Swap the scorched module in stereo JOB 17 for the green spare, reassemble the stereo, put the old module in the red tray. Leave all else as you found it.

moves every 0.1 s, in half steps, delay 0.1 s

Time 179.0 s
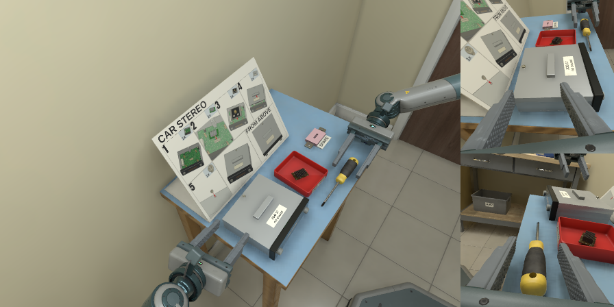C550 R574699390439527426423500564064e692645427 L489681337542547578588500452070e515662220

hold
hold
R502500500500500500460
R502498500500500500460
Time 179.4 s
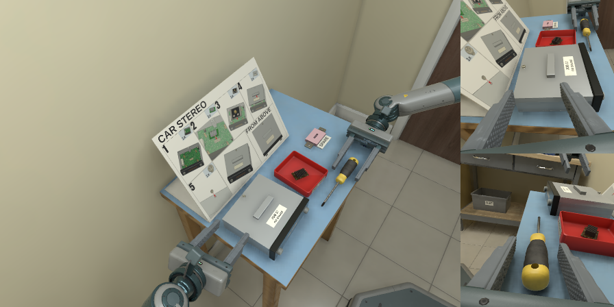C550 R574701390439528426423500564064e692646427 L489681337542547578588500452070e515662220

R500498500500500500460
R500498498500500500466
hold
hold
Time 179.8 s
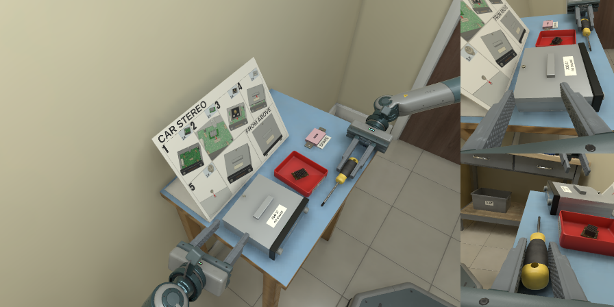C550 R574701390439528426423500564033e692646427 L489681337542547578588500452070e515662220

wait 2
R499462490502496498500
R493424479505492495500
R482394458509486489500
R469384438514478482500
R453390426519472475500
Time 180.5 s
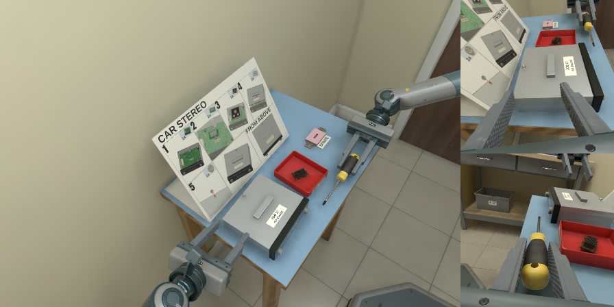C550 R573690386443532424420501560033e690638431 L489681337542547578588500452070e515662220

R437398424524468472500
R421408436530470472500
R407412452534474471500
R395416468541480474500
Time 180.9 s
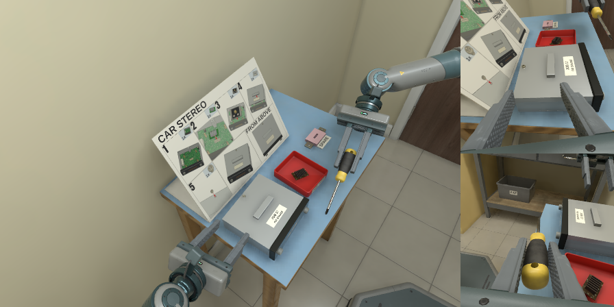C550 R563675375462549422412507547033e669632438 L489681337542547578588500452070e515662220

R386418481547484475500
R382424490552486479500e296412502
R378428496556488480500
R379434498560488482500
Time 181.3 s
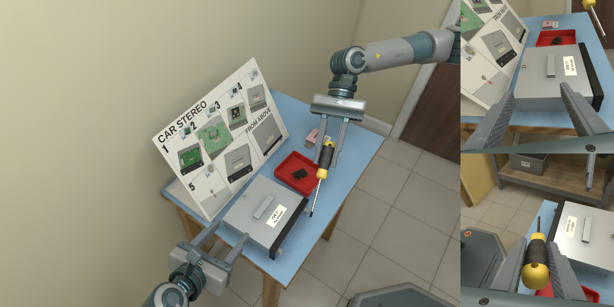C550 R545663372478571434408508539033e638620439 L489681337542547578588500452070e515662220

R379438498564490483500
R380442494567490485500
R384448492567488485500
R387454489569488485500
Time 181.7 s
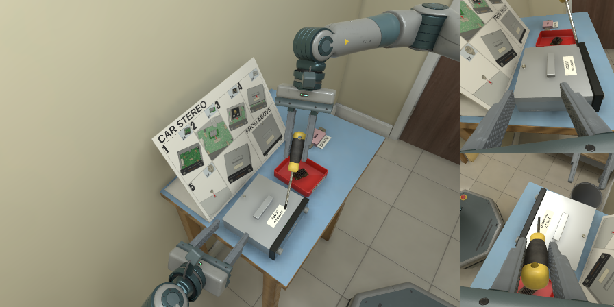C550 R525654371489591461407504535033e607602429 L489681337542547578588500452070e515662220

R389460487569486485500
R391470487570486482500
R397482484568486483500
R413508486559488486500
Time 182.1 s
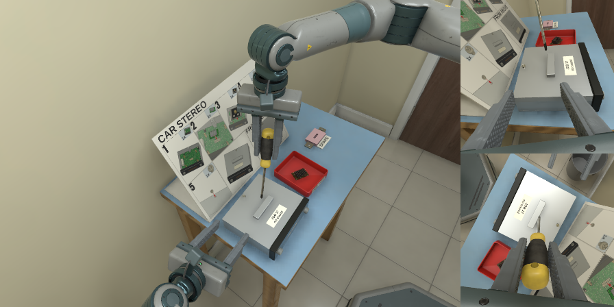C550 R507648369500600496404501529033e581586407 L489681337542547578588500452070e515662220

R434528489545490490500
R463532495527494494500
R484522498
hold
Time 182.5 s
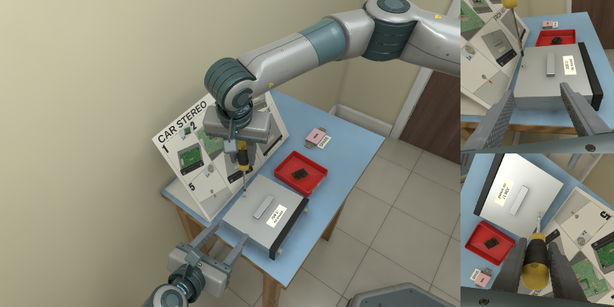C550 R497651367506598520403500525033e570585391 L489681337542547578588500452070e515662220

hold
hold
hold
hold
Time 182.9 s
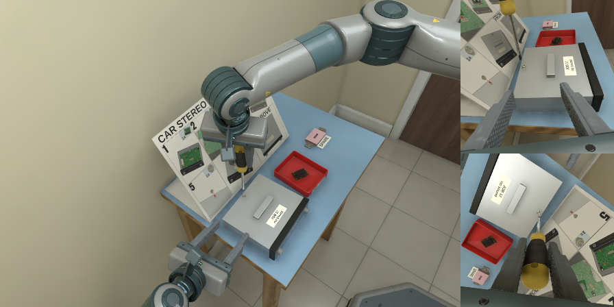C550 R496652367505598521403500524033e570585390 L489681337542547578588500452070e515662220

hold
R504498501
R506498503
hold
hold
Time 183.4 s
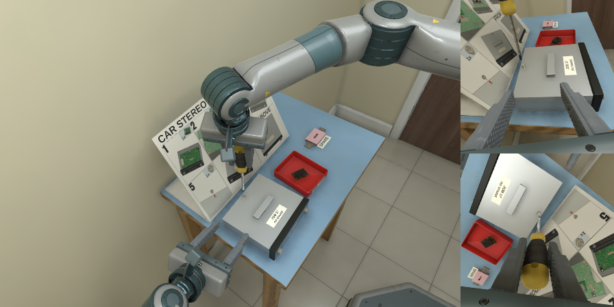C550 R497652367505598521403500524033e570585391 L489681337542547578588500452070e515662220

hold
hold
R503506495502500500500
R503514494
R503520494
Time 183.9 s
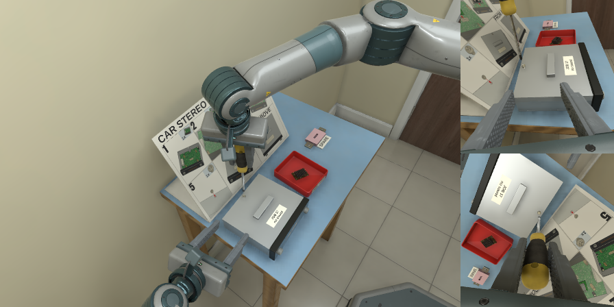C550 R497653367506598521403500524033e570585390 L489681337542547578588500452070e515662220

R504520497502500500500
R504518499
R504514499500508500500
R502510502500544500500
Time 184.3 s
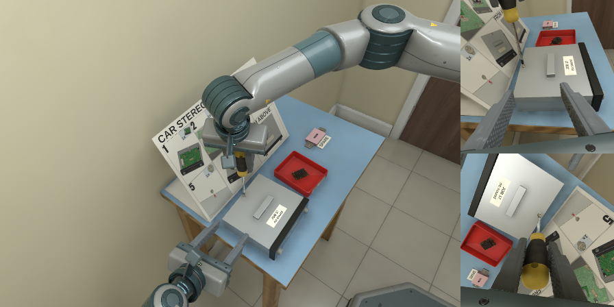C550 R497656366506597522403500524033e569587390 L489681337542547578588500452070e515662220

R502506502500586500500
R500506502500618500500
R502506502502634500500
R502504502500640500500
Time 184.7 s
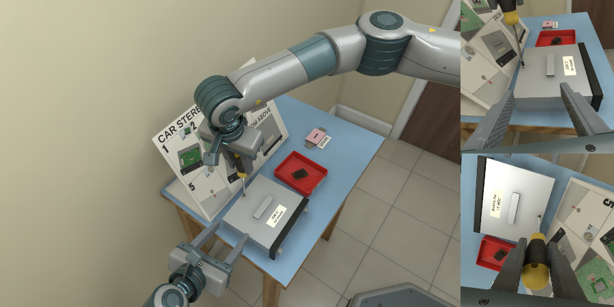C550 R496657366515597517423501563033e566589384 L489681337542547578588500452070e515662220

R504504501502644500500
R505504503500644500500
R504504501500644500500
R504504501500644500500
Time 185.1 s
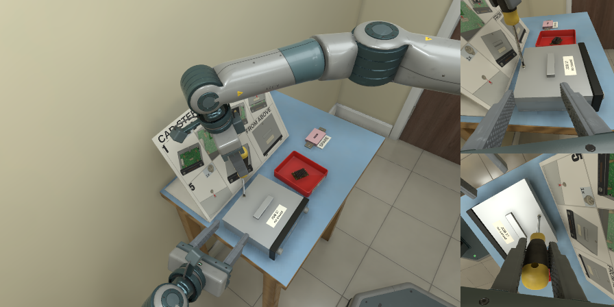C550 R496657367523597503488500599033e565591382 L489681337542547578588500452070e515662220

R504504501500644500500
R506504501500644500500
R506504501498644500500
R506504501498644500500
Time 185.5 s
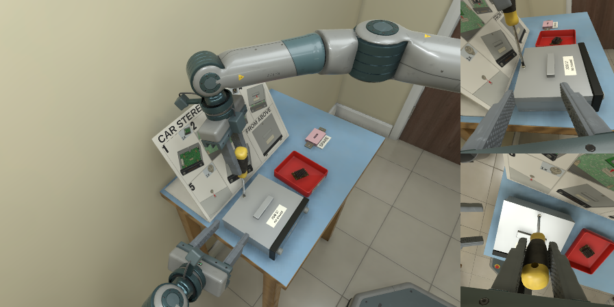C550 R496657367518598487561500579033e570593392 L489681337542547578588500452070e515662220

R506504501498642500500
R506504499498638500500
R506504499498634500500
R504504499498604500500
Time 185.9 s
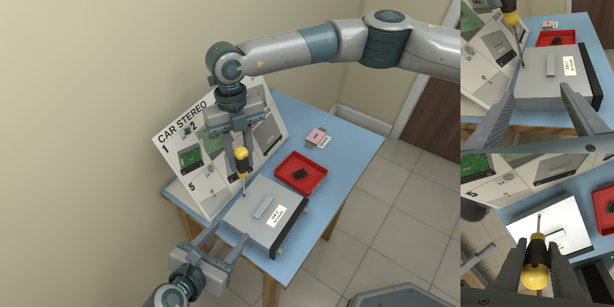C550 R497657367503598478599500515033e578594404 L489681337542547578588500452070e515662220

R504504499496564501500
R502504498498530500500
hold
R502504498
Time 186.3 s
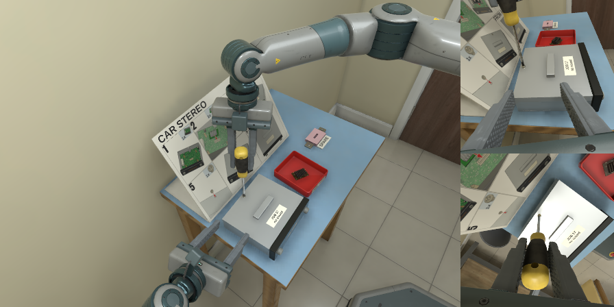C550 R497657367495597478598500479033e582594408 L489681337542547578588500452070e515662220

hold
hold
R504496499
R504488499
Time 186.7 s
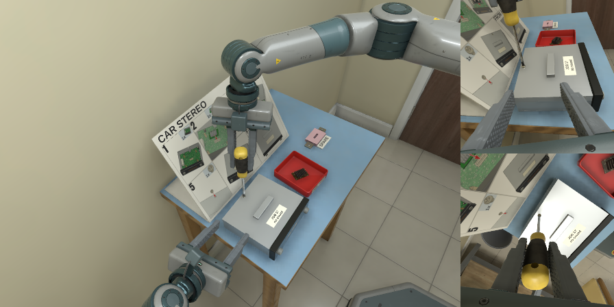C550 R497657367495597478598500478033e582594408 L489681337542547578588500452070e515662220

R502480500498472500500
R502472500498432500500
R502474498500396500500
R502482498500376500500
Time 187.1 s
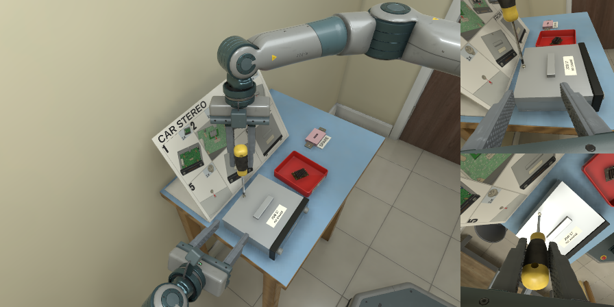C550 R497654367501597477600500505033e579593404 L489681337542547578588500452070e515662220

R502490498500366500500
R502494498500360500500
R504496497500358502500
R504496497500354502500
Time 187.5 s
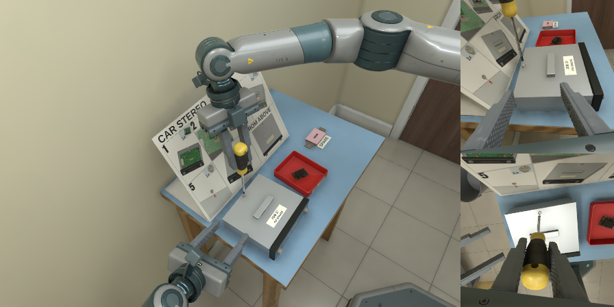C550 R496653367517597484570500571033e570591391 L489681337542547578588500452070e515662220

R504494497500352502500
R504494497500346500500
R504494497500344500500
R506496497500342500500
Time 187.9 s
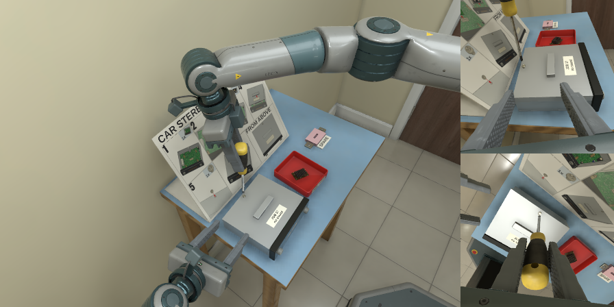C550 R496652367523597501496500600033e565589382 L489681337542547578588500452070e515662220

R506496499500340500500
R508496499500340498500
R506496499500340498500
R506496499500342498500
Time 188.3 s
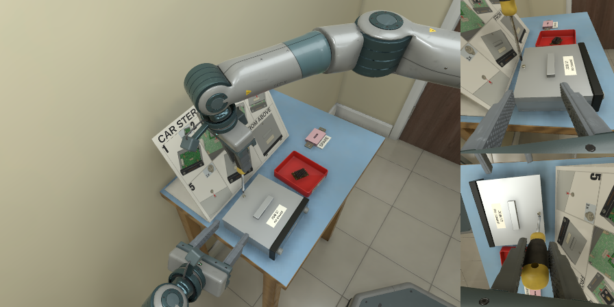C550 R497652366514597518421500561033e567586386 L489681337542547578588500452070e515662220

R506496499500342498500
R508496501498342498500
R508496501498340498500
R506496503498340500500
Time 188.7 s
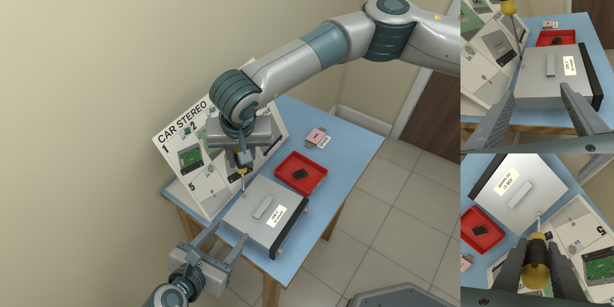C550 R497652366493597521405500469033e573584396 L489681337542547578588500452070e515662220

R506496501500340500500
R506496501500346500500
R506496501500352500500
R504496501500376500500
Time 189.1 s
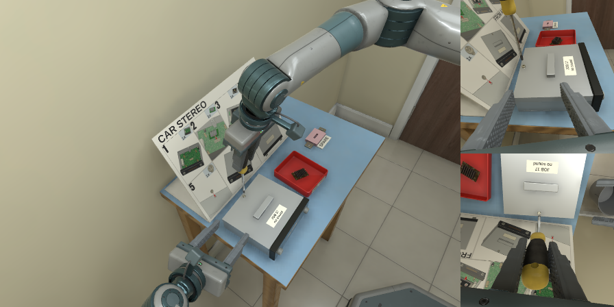C550 R497652367481597511450500413033e581584407 L489681337542547578588500452070e515662220

R502496502500418502500
hold
hold
R504498499500494500500
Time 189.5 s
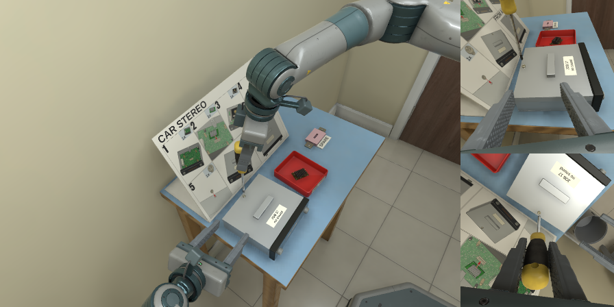C550 R497652367477597504483500401033e584586411 L489681337542547578588500452070e515662220

hold
R504498501
hold
R504502501
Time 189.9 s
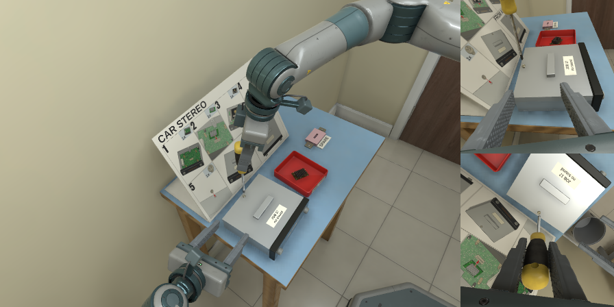C550 R497652367478597503484500401033e584586411 L489681337542547578588500452070e515662220

R504512501502500502500
R506520503
R505522503
R504520501500498502500
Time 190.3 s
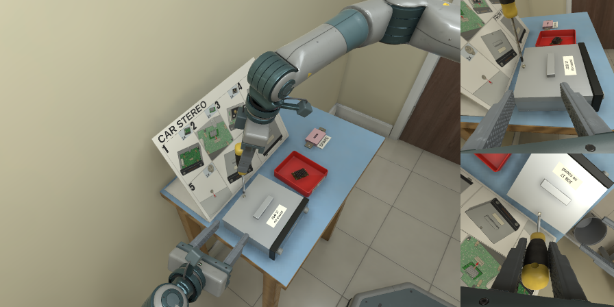C550 R498654367477597504484501401033e585587411 L489681337542547578588500452070e515662220

R504518501
R504512499500518502500
R502506500500558500500e479518479
R502504500500600500500
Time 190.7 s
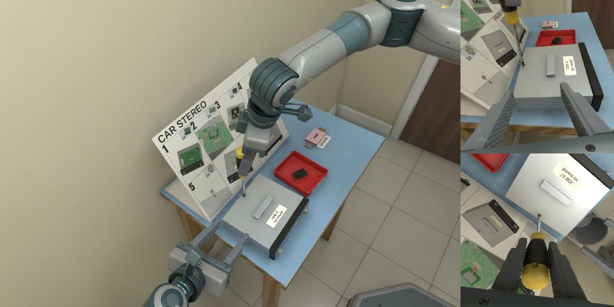C550 R498657367477597506476500403033e584589411 L489681337542547578588500452070e515662220

R502502500500630500500
R502502500500648500500
R502502500502656500500
R502502500502660500500
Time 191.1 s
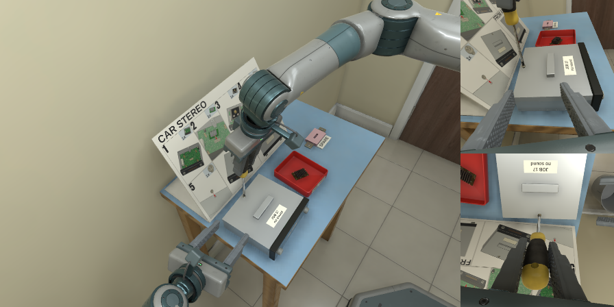C550 R497657367487597519417500444033e576589402 L489681336542547578588500453070e515661220

R502502500502660500500
R502502500502662500500
R502502502502662500500
R502502502502662500500
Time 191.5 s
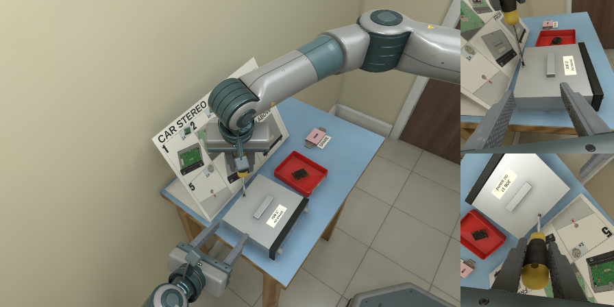C550 R497657367507597522404501528033e569591389 L489681337542547578588500452070e515661220

R504502501502660500500
R504502501502660502500
R504502501502660500500
R502502502502660500500
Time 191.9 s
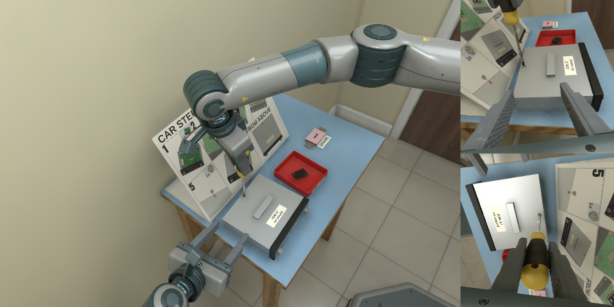C550 R497657367522597509459501591033e565593382 L489681337542547578588500452070e515661220

R502502502502658500500
R505502503502656500500
R505502503502652500500e525508553
R505502503500650500500e538482571 Le495506505
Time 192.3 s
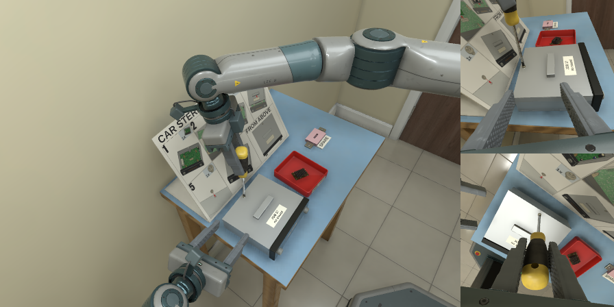C550 R496657367521597490541501591033e567595386 L489681337542547578588500452070e515661220

R505502503500646500500
R505502503500644500500e554476585 Le497498505
R506502503500642500500
R506502501500640500500
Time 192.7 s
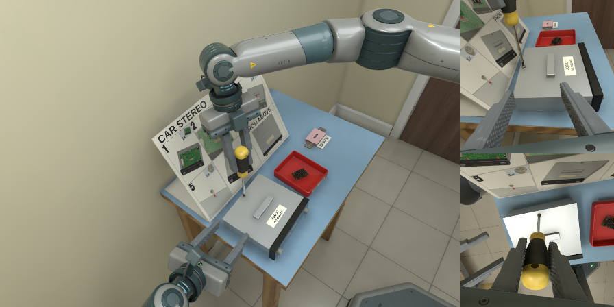C550 R497657368508597478593501536033e575591400 L489681337542547578588500452070e515661220

R506502501500628500500
R504502501500590500500
R504502501500552500500
hold
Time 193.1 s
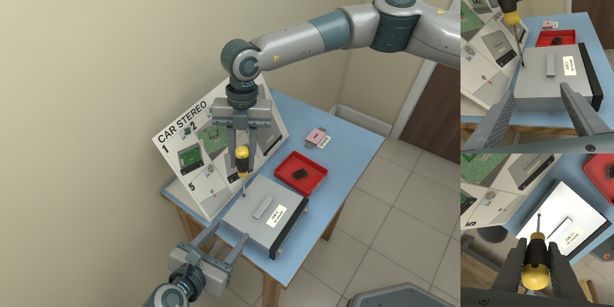C550 R497657368495597476598501481033e582589409 L489681337542547578588500452070e515661219

hold
R502502500500502500500
hold
hold
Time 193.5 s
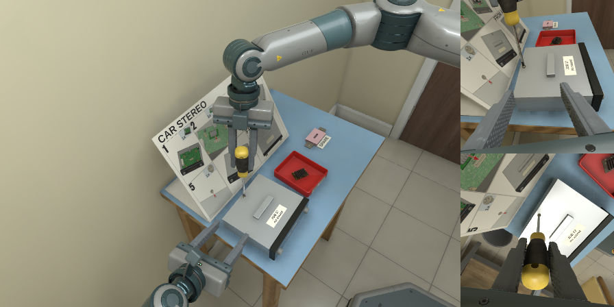C550 R497657368495597476598500478033e582589409 L489681337542547578588500452070e515661219

R504492499
R504484499500494500500
R502476500500460500500e481504476
R502472500500420500500e463504455
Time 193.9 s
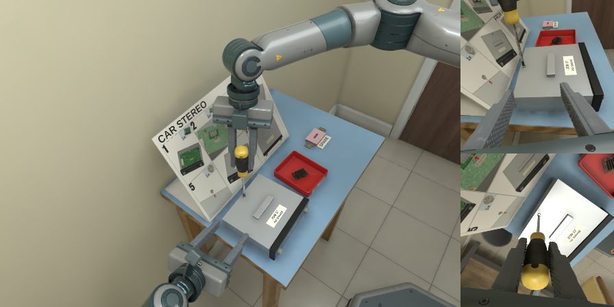C550 R497655368496597476598500483033e582589408 L489681337542547578588500452070e515661219

R502478498500388500500e446510433
R501486496500372500500e436506416
R502492498500364500500e437504408
R502494498500360500500e436498400
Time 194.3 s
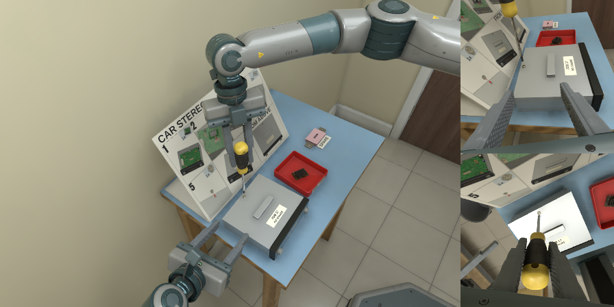C550 R497653368511597478589500545033e574589398 L489681337542547578588500452070e515661219

R504494497500356502500
R504496497500352502500
R503496495500350500500
R504496497500346500500
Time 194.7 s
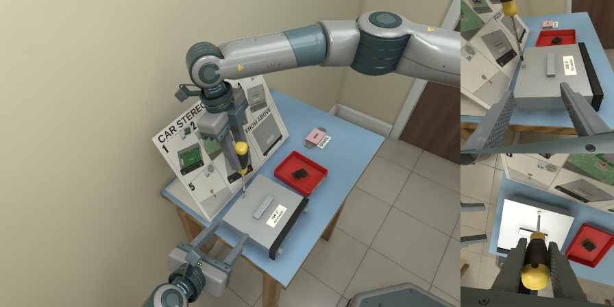C550 R496653367522597492531500595033e566588385 L489681337542547578588500452070e515661219

R506496497500344500500
R506494499500342500500
R508496499500340500500
R506496499500340498500
